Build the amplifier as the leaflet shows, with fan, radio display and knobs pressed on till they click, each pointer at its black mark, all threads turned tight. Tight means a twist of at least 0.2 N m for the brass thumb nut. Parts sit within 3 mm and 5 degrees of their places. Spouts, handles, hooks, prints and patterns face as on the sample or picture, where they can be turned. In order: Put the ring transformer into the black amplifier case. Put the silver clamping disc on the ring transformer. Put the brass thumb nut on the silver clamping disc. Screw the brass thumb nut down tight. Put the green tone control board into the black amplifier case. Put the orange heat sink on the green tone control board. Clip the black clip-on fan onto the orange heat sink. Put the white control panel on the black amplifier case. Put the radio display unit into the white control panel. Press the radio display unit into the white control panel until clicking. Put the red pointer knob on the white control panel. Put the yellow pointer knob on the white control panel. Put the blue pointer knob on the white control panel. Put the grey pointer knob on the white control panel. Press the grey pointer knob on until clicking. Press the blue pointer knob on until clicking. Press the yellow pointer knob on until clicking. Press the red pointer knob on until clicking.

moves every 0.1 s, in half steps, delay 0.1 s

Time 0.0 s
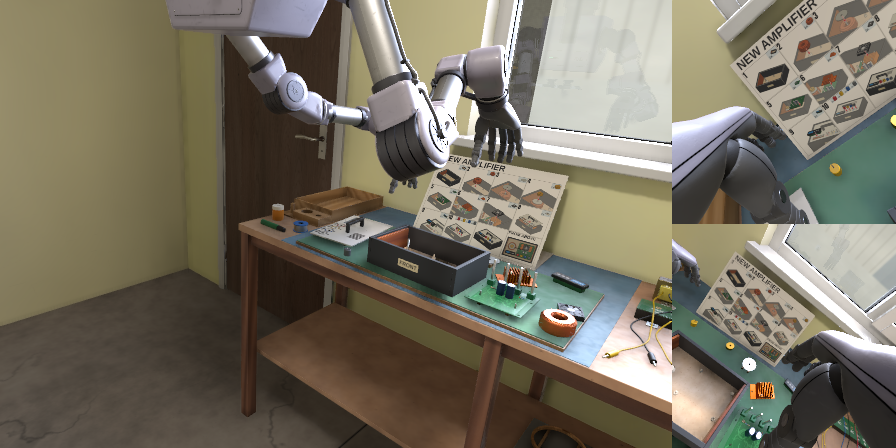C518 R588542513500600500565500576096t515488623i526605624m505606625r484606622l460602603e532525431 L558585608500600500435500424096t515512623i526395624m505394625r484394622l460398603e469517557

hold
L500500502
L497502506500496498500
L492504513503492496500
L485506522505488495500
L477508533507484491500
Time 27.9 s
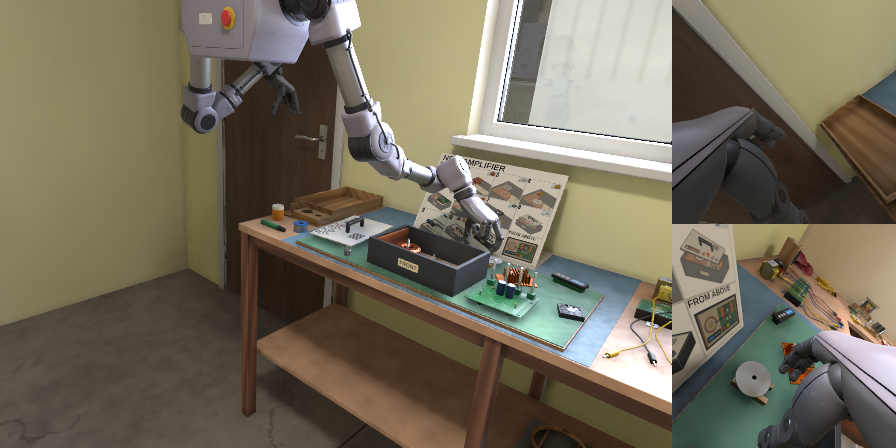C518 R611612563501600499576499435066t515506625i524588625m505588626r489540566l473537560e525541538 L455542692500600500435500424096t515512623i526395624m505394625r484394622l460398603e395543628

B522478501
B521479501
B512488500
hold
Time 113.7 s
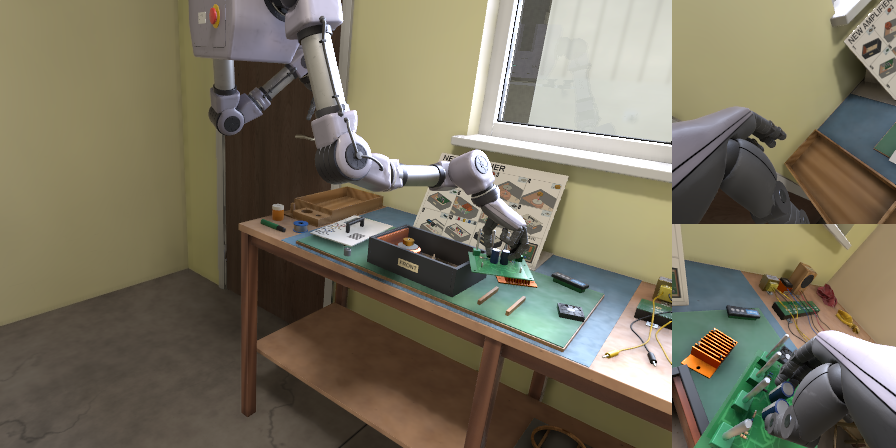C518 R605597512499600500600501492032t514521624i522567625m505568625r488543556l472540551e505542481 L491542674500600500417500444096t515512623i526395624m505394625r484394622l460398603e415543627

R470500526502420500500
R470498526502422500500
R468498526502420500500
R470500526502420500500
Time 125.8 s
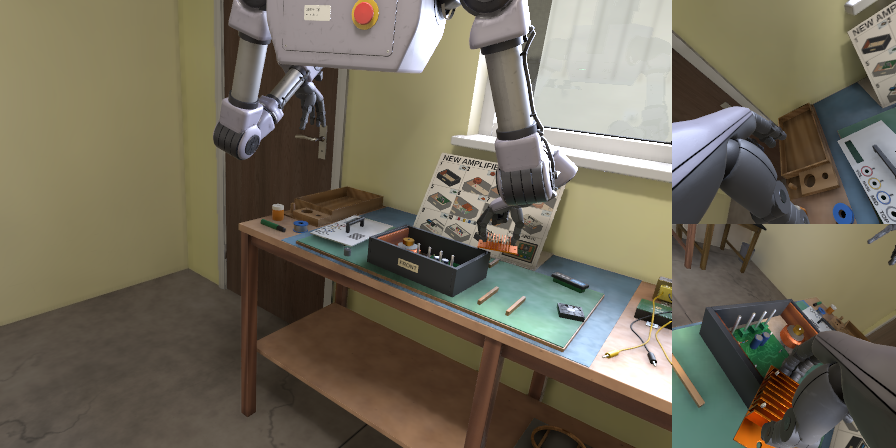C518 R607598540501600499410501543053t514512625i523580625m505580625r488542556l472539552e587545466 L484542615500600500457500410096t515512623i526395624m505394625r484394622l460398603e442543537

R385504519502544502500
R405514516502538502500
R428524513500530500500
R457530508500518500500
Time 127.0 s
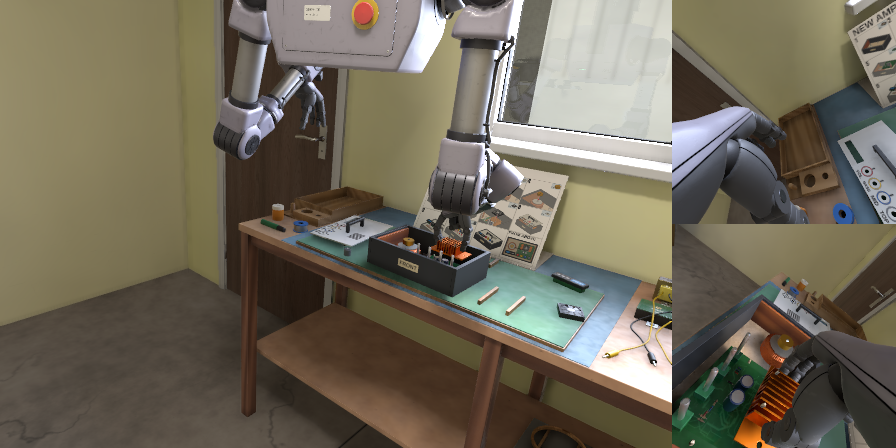C518 R584607543500600499428500569053t514512625i523580625m505580625r488542556l472539551e561548463 L484542615500600500457500410096t515512623i526395624m505394625r484394622l460398603e442543537

R500534500t504530494r500501500l500501499
R500530500
R500520500
R500516500
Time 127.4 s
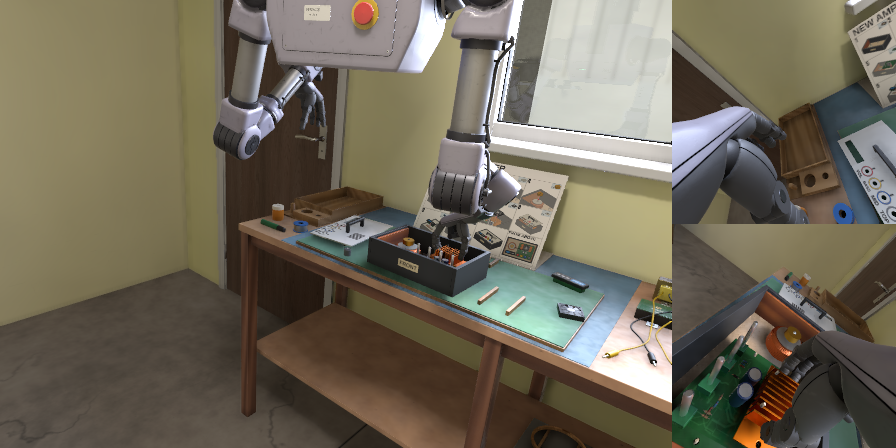C518 R584613543500600499428501569053t515512625i523580625m505580625r488543556l472540551e561548464 L484542615500600500457500410096t515512623i526395624m505394625r484394622l460398603e442543537

R500514500
R500516498
R500512500
hold
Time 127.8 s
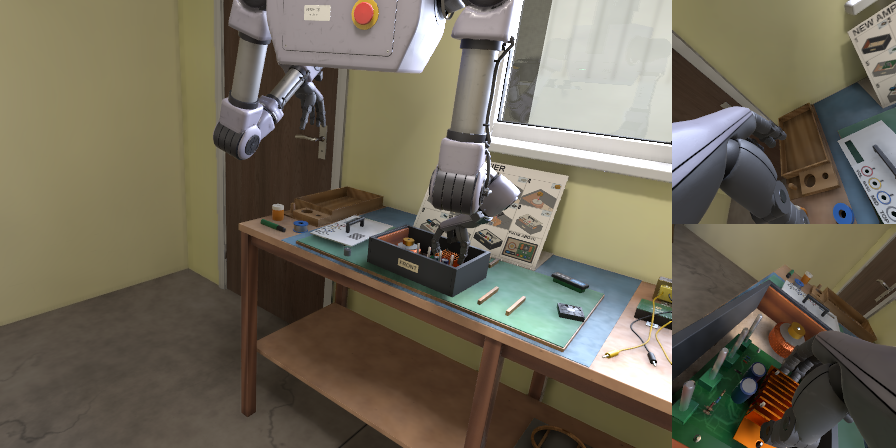C518 R584616543500600499428501569053t516512625i523580625m505580625r488543556l472540551e561548465 L484542615500600500457500410096t515512623i526395624m505394625r484394622l460398603e442543537

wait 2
Rt502523496i499488498m500489498
Rt500508500i500496500m500496500
R500498500t500499500i500501500m500501500
R500496500
Ri500501500
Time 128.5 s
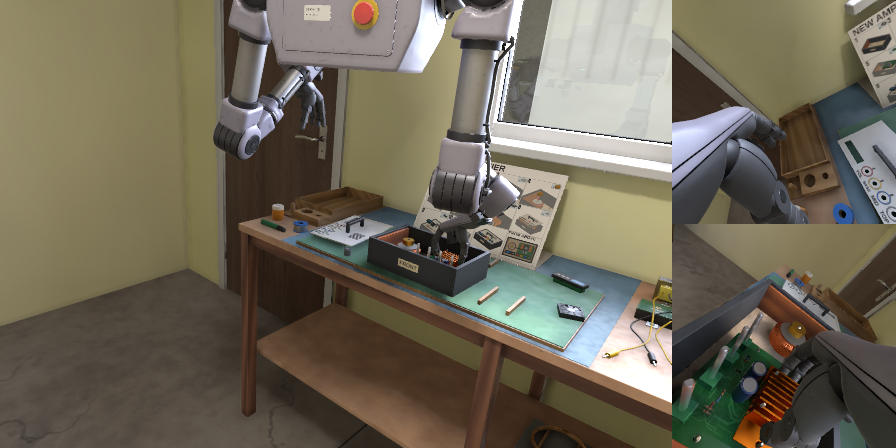C518 R584616543500600499428501569056t515510625i524581626m505581626r488543556l472540551e561548465 L484542615500600500457500410096t515512623i526395624m505394625r484394622l460398603e442543537

R500494500t501500500i500501500m500501500
R500484500t500498500i500503500m500503500
R500468498t500494500i501506500m500507500r500499503l500499502
R507448493500498500500r500499505l501498505
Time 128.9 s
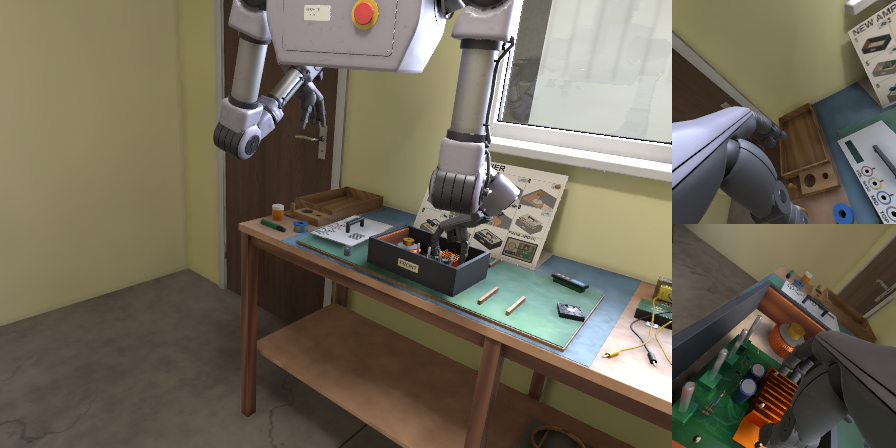C518 R584613543500600499428501569060t516509625i524584626m505584626r488543556l472540551e561548464 L484542615500600500457500410096t515512623i526395624m505394625r484394622l460398603e442543537

R518434486500496500500t500497500m500503500r500499505l501498506
R543446467500492500500r500499505l500499505
R567468448500486500500t500501500r500499504l500499504
R586490433500482500500r500499504
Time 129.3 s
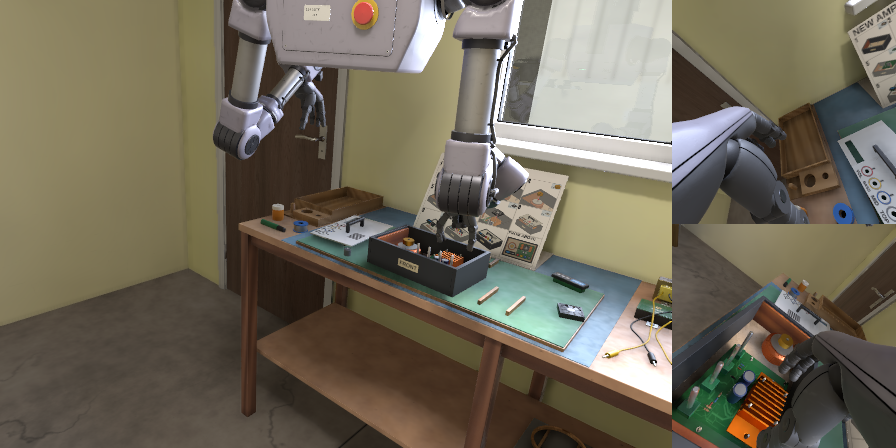C518 R590602539500600499425501566069t515504625i524588626m505588626r489541563l473538557e570547457 L484542615500600500457500410096t515512623i526395624m505394625r484394622l460398603e442543537

R594496428500482502500
R597500424500482502500
R597500424500480500500
R597502424500480500500
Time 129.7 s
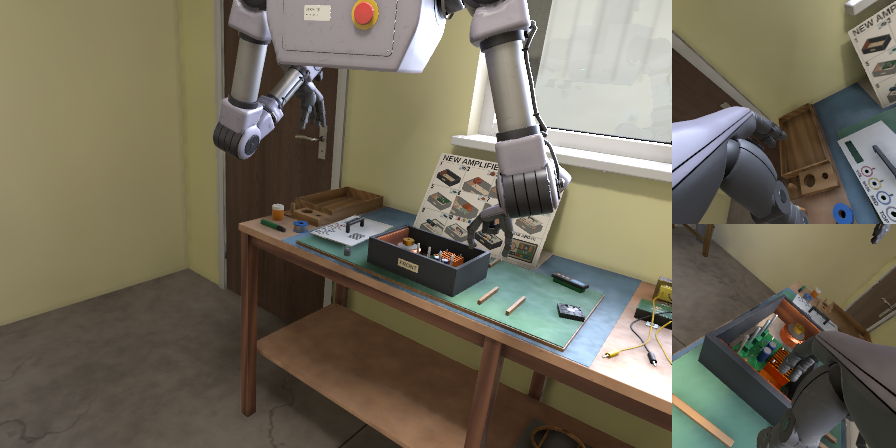C518 R610601524500600499417501556068t515505625i524588626m505588626r489540566l473537559e595538443 L484542615500600500457500410096t515512623i526395624m505394625r484394622l460398603e442543537

R596500426500480500500
R599500424500482500500
R597500424500482500500
R593504425500482500500
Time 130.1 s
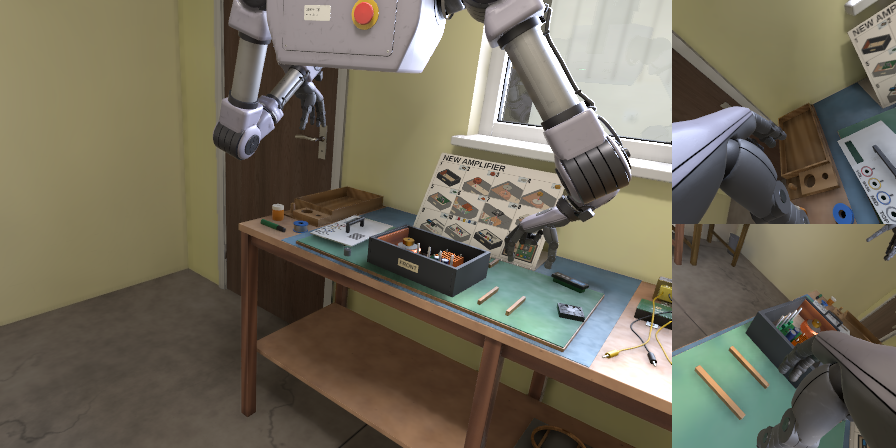C518 R630601508500600499410500544068t515505625i524588626m505588626r489540566l473537559e612526437 L484542615500600500457500410096t515512623i526395624m505394625r484394622l460398603e442543537

R588510433500482500500
R567532448500486500500
R540550469500492500500
R516554484500496500500
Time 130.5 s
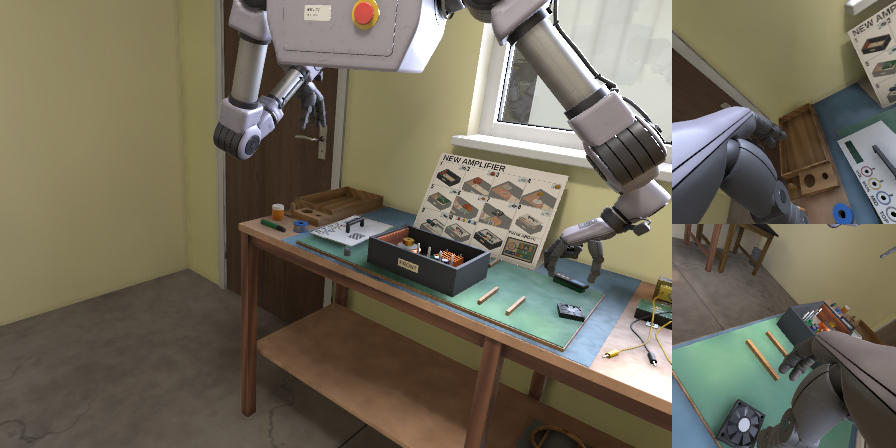C518 R646605495500600500406500533068t515505625i524588626m505588626r489540566l473537559e617524441 L484542615500600500457500410096t515512623i526395624m505394625r484394622l460398603e442543537

R503542496
R498522500
R498508502
hold
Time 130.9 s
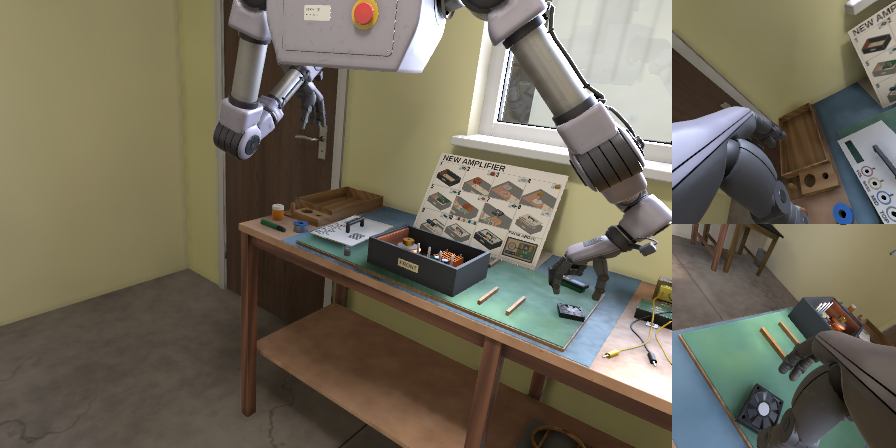C518 R647612494500600500405500532068t515505625i524588626m505588626r489540566l473537559e616527446 L484542615500600500457500410096t515512623i526395624m505394625r484394622l460398603e442543537

hold
R500512500i500499500m500498500
R500526500t500503500
R500542502t500512500i500494500m500494499r500500498l500501499
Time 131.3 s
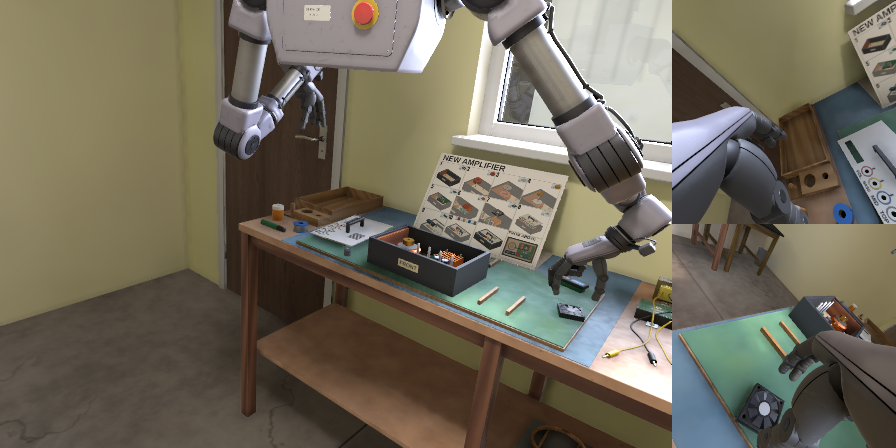C518 R647614494500600500405500532067t515505625i524588626m505587626r489540566l473537559e615528448 L484542615500600500457500410096t515512623i526395624m505394625r484394622l460398603e442543537

R500550502t500501500i500499500m500500499r500499500l500500501
R500542500m500501500l500500501
R500528500r500500501
hold
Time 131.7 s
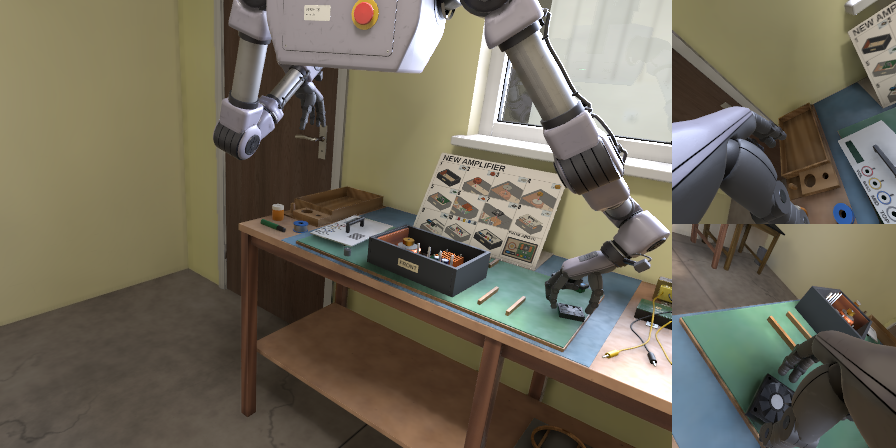C518 R647623494500600500405500532063t515508625i524586626m505586625r489540566l473537560e613531456 L484542615500600500457500410096t515512623i526395624m505394625r484394622l460398603e442543537

hold
R500500500
hold
Rt500501500i500499500m500498500
Rt500504500i500496500m500495500
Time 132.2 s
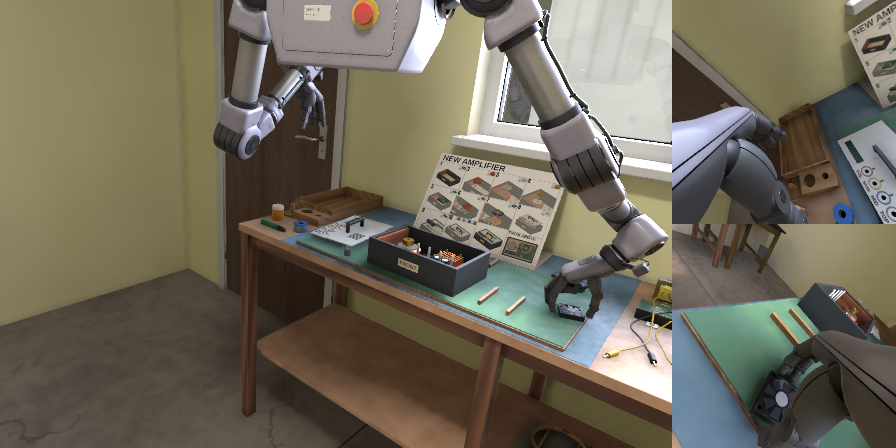C518 R647624494500600500405500532064t515507625i524586626m505586625r489540566l473538560e613531457 L484542615500600500457500410096t515512623i526395624m505394625r484394622l460398603e442543537

Rm500495500
Rt500504500i500495500m500495500
R500500500500498500500t500504500i500495500m500495500
Rt500504500i500495500m500495500
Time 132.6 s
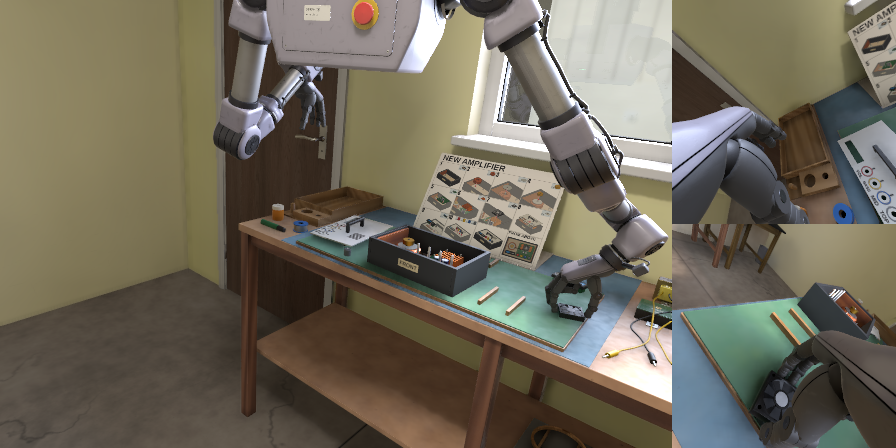C518 R647624494500600500405500532053t515512625i523580626m505579625r489540566l473538560e613531457 L484542615500600500457500410096t515512623i526395624m505394625r484394622l460398603e442543537

Rt500504500i500495500m500495500
Rt499499500i500495500m500501500
Rt500508499m500496499l500500499
Rt502527495i499489498m500488497r500500498l500500498
Rt504542487i499481495m500480493r500500497l500500497
